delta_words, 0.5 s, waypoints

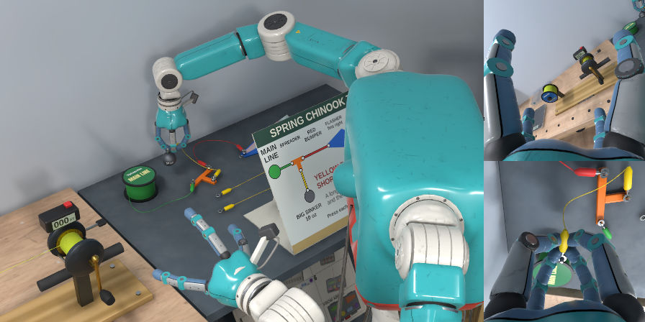R -206 1162 1736, 0 100 1, 10 1 -100, 8, tips 0 -12 122, 11 0 122, 0 9 121, -12 0 123. L -89 827 942, -64 7 76, 76 -5 64, 126, tips 0 73 123, 73 0 123, 0 -73 123, -73 0 123. Base. Camera 1258, -1 57 82, 100 3 0

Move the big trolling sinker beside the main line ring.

R right 15 up 14 near 52 tipaway 0 close 8t500528479i465497469m499469472r538498464 L right 0 B500500500
